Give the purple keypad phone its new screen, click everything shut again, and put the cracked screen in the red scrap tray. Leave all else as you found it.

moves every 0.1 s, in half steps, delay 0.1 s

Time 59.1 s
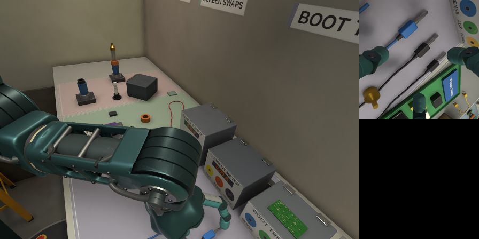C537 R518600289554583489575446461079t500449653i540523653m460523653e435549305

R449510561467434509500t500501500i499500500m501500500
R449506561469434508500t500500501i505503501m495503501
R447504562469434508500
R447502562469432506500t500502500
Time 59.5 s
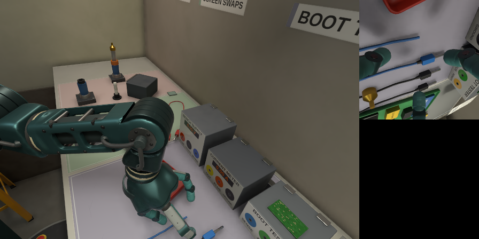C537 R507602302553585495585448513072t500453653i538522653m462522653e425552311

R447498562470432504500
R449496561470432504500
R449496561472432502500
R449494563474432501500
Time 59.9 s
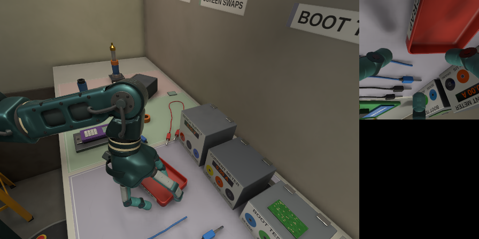C537 R497601315551586501567459562073t500455653i538522653m462522653e413554313

R449492561473432499500
R451490561475432499500
R451490561477432496500
R451488561477432496500
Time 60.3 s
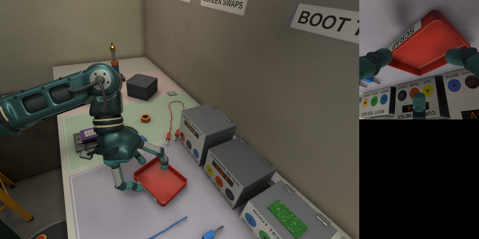C537 R486599328548587510528474592073t500455653i539522653m461522653e403554310

R449488559476432495500
R451486559478432494500
R450486557480430494500
R450484557482430493500
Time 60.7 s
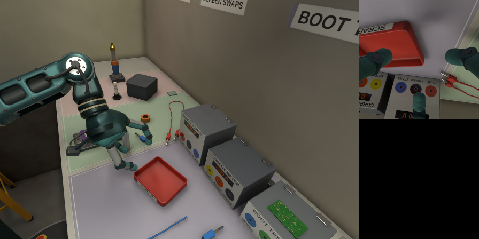C537 R475597341545588518479491597073t500455653i539522653m461522653e397553303

R450484557482432491500
R450482557482432489500
R450482555484430489500
R447480553485430489500
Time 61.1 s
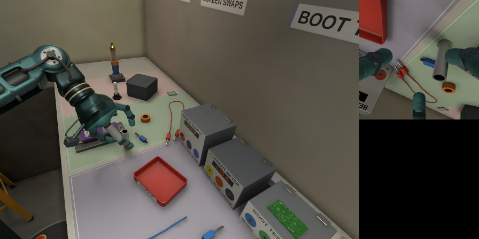C537 R466594352540588525439505579073t500455653i539522653m461522653e396552296

R449478553488432490500
R449478551488432492500
R449478549487432495500
R447478549487432495500
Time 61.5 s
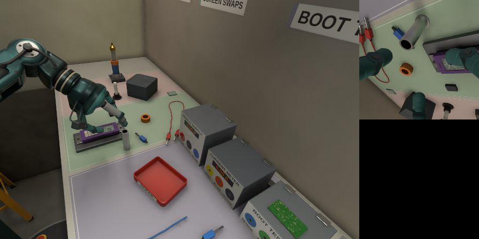C537 R454589364530589535407518533073t500455653i539522653m461522653e399550289

R439474551489432494500
R428470549489436494500
R422470536489446496500
R422480520491460498500
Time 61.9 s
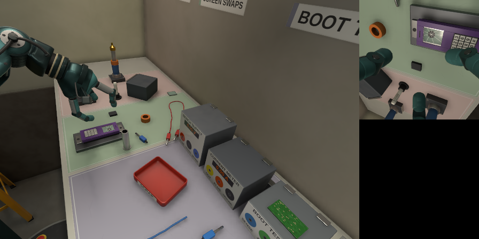C537 R440583375517592537404523486073t500455653i539522653m461522653e403551288

R436506495493472497500
R454532475494482499500
R474542475
R487536486500498500500
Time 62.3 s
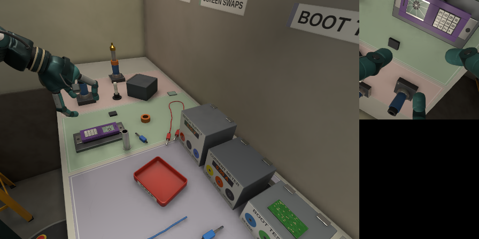C537 R427586373511593534409523467073t500455653i539522653m461522653e408549282

R495522497500498500500
hold
hold
hold
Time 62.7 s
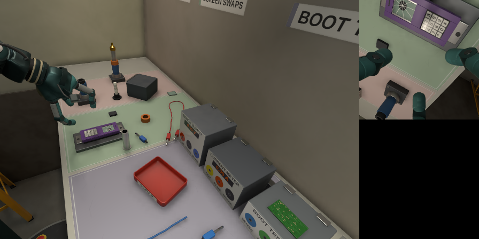C537 R427589372511593534409523466073t500455653i539522653m461522653e409548281

B501500500
B509500503
B523500508
B539500513
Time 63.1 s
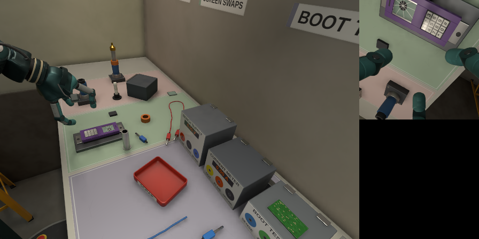C537 R427589372511593534409524466073t500455653i539522653m461522653e410548282

B551501517
B557501520
B557501520
B551501516
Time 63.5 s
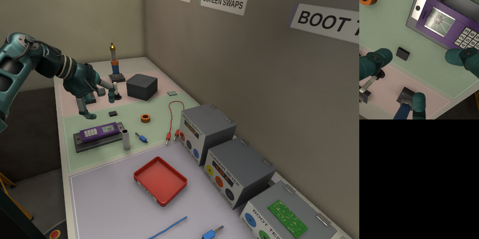C537 R442589383509593535411523462073t500455653i539522653m461522653e428548291

B539501513
B524500507
hold
hold
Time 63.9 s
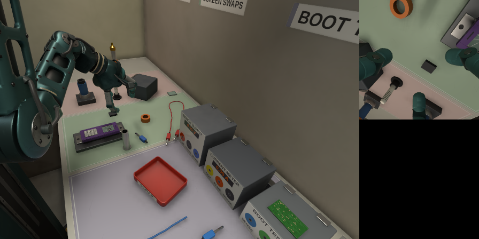C537 R455590393508593535412523458073t500455653i539522653m461522653e445548300

hold
hold
hold
hold
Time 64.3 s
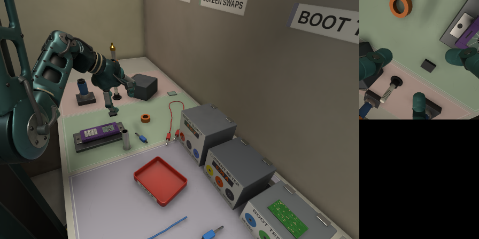C537 R453589392508593535412524458073t500455653i539522653m461522653e444548300

R498508488496500501500
R488514470490498502500
R483524455478498504500
R482534451467496507500
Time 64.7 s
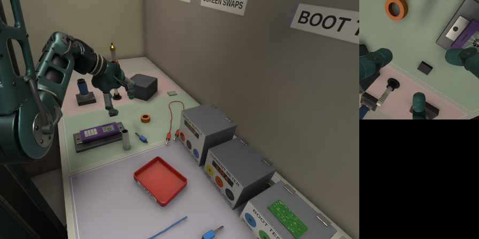C537 R453591388507595531412520456073t500455653i539522653m461522653e446548298

R482542453459496508500
R483544456459496508500
R487540466471496506500
R491532475485498505500
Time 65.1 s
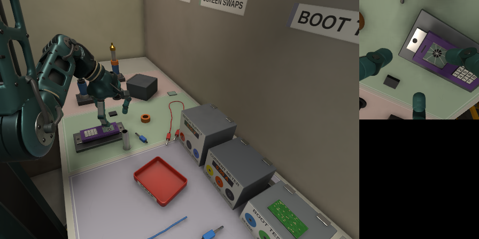C537 R449600378501600504413503451073t500455653i539522653m461522653e445549302

R495518485
hold
hold
hold
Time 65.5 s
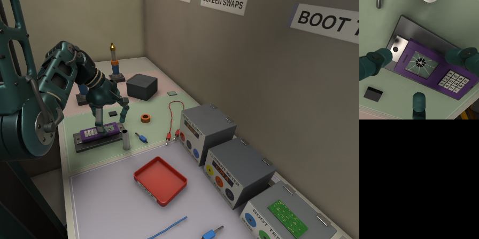C537 R448604375499600500413499450073t500455653i539522653m461522653e445549301

hold
hold
R500508498500500498500
R498518498
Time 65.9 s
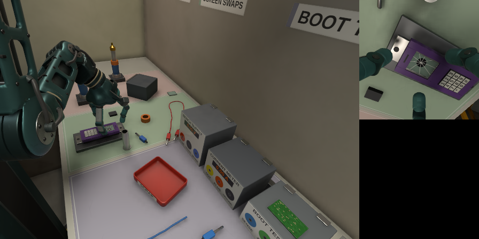C537 R448604375499600500413499451073t500455653i539522653m461522653e445549301

R498522498
R498520500
R500512500
hold
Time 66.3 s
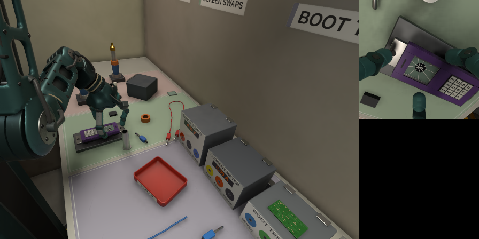C537 R447608375500600500413500450073t500455653i539522653m461522653e445549301

hold
hold
R500504500t500505494i496497493m505497493
R500508500
R500510500t500505493i496498493m504498493
